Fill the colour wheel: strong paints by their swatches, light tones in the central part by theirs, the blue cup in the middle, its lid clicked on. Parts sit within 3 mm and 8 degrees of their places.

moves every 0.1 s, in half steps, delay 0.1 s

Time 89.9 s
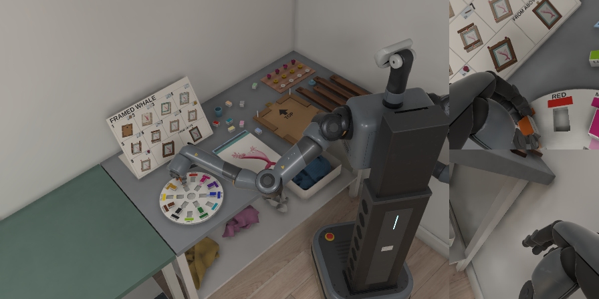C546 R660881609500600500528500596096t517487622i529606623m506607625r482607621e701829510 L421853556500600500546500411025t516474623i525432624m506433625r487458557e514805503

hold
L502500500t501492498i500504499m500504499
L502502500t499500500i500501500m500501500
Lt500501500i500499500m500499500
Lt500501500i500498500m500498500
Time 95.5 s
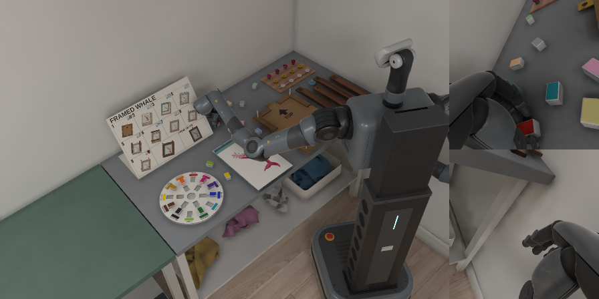C546 R660881609500600500528500596096t517487622i529606623m506607625r482607621e701829510 L457856645500600500481500402025t517474624i525432625m506433625r487460567e506813554

Lt500495500i500505500m500505500
Lt500495500i500505500m500505500
Lt500501500i500505500m500500499
Lt500496499i500501500m500502499
L500500500t501489497i500503499m500505498r500500498
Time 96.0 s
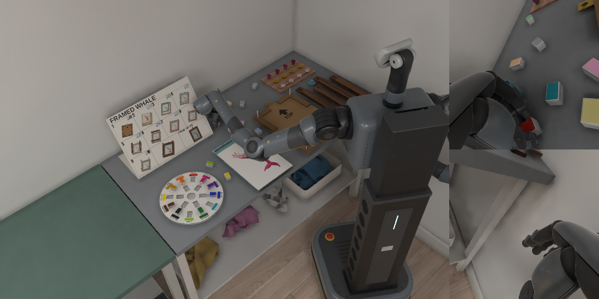C546 R660881609500600500528500596096t517487622i529606623m506607625r482607621e701829510 L457856645500600500481500402017t517471624i525437625m506437625r487460567e506813554

L502490496t501483495i500505498m500507498r500500497
L507478493t501482495i499507498m500508497
L520472478500492500500m500509497r500500497
L534472459500480498500i499508497r500500497
L548474440500472500500
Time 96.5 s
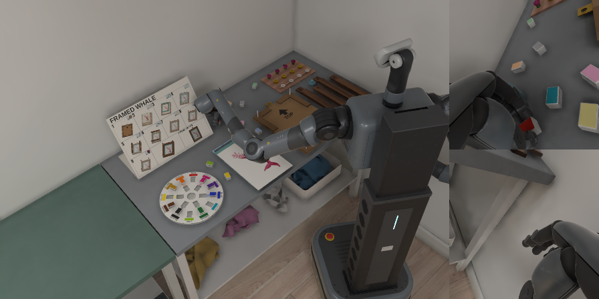C546 R660881609500600500528500596096t517487622i529606623m506607625r482607621e701829510 L459853643500600500483500401015t517469624i525437625m506437625r487460563e506813550

L557474429500466500500m500509496r500500497
L557478423500462500500e537530399
L553480422500462498500e546530410
L547484422500462498500t502484495r500499498
L541486421498462498500
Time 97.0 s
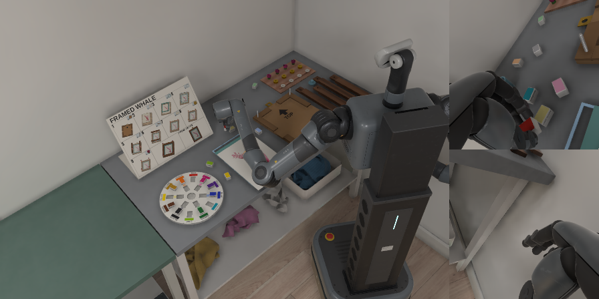C546 R660881609500600500528500596096t517487622i529606623m506607625r482607621e701829510 L473846625500600500513501401015t517469624i525438624m506438625r487460560e514821524

L533488421498462500500
L527490422498462500500r500499498
L517490419500460498500
L509492419500460498500
L497494419498462500500
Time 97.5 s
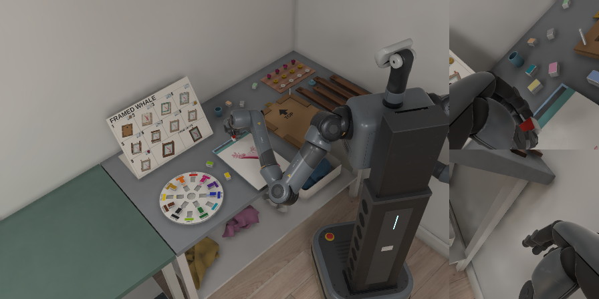C546 R660881609500600500528500596096t517487622i529606623m506607625r482607621e701829510 L481843604500600501547501412015t517469624i525438624m506438625r487458557e528824505

L485496420498462500500
L473500425498462498500
L462500430498462498500
L450502435498462500500
L441504441498462500500
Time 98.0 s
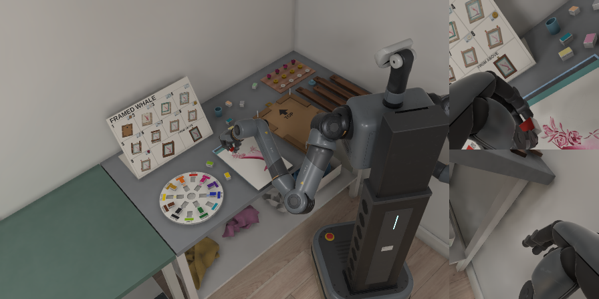C546 R660881609500600500528500596096t517487622i529606623m506607625r482607621e701829510 L477842583500600501575500434015t517469624i525438624m506438625r487458556e541825496

L435504446498462500500
L430506452498462500500
L426508457500462502500
L419512459500462502500
L413514462498464502500
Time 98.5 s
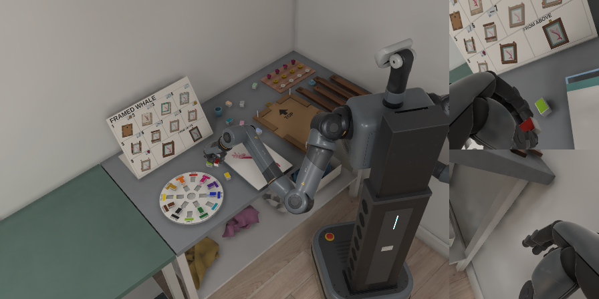C546 R660881609500600500528500596096t517487622i529606623m506607625r482607621e701829510 L459843569501600500593500464015t517469624i525438624m506438625r487458556e540827498

L411518466498464500500e459496528
L418522473500468500500e461496529
L430524478500474502500e469498527
L451522486500484502500e480498520
L468520493498492502500
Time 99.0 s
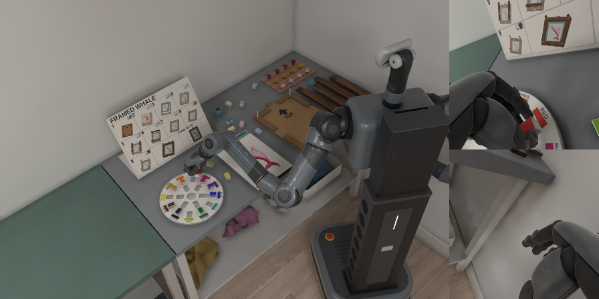C546 R660881609500600500528500596096t517487622i529606623m506607625r482607621e701829510 L437848560501600500600499494015t517469624i525438624m506438625r487458556e530827506

L486512499
L496504500500500502500
hold
hold
hold
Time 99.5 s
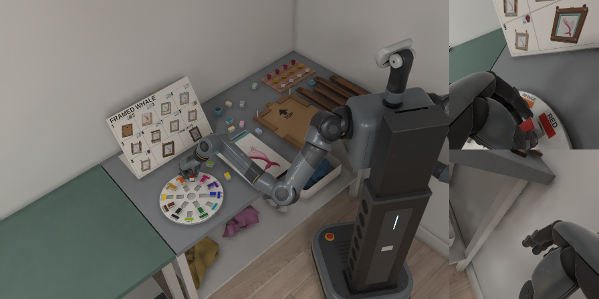C546 R660881609500600500528500596096t517487622i529606623m506607625r482607621e701829510 L432851559500600500600500498015t517469624i525438624m506438625r487458556e529826507

hold
L502502500500502500500
L502506500500504500500
L502508498
L500508498
L500506500
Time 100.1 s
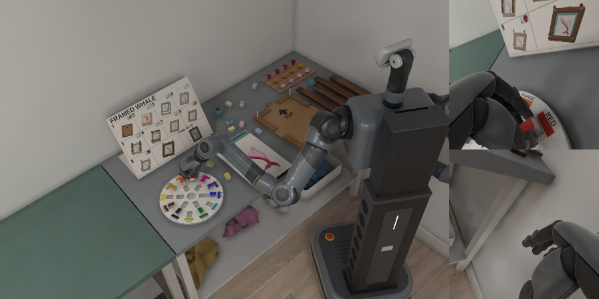C546 R660881609500600500528500596096t517487622i529606623m506607625r482607621e701829510 L433852559500600500600500496015t517469624i525438624m506438625r487458556e530827507

L500506502
L500506500
L500506500
hold
hold
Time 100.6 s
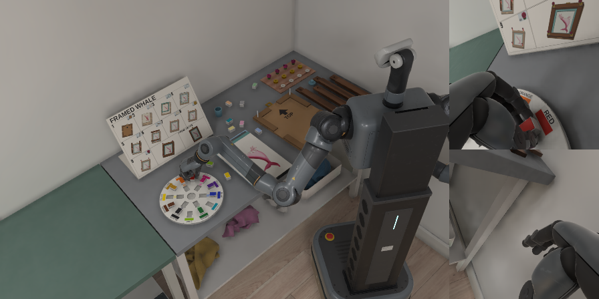C546 R660881609500600500528500596096t517487622i529606623m506607625r482607621e701829510 L433854559500600500600500496015t517469624i525438624m506438625r487458556e530827507

hold
L500500500t501492498i500504499m500504499
L500502500t500501500i500501500m500501500
Li500499500m500499500
Lt500501500i500498500m500498500
Lt500502500i500498500m500498500
